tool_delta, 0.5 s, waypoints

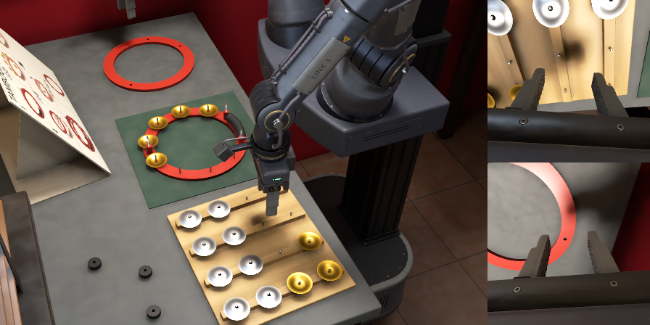R -301 854 1433, 0 100 0, -56 0 83, 44. L 49 881 801, 0 100 0, -20 0 98, 56. Camera 1766, 0 70 71, 100 0 0

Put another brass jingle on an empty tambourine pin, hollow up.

R500500500 L436430515500499475500
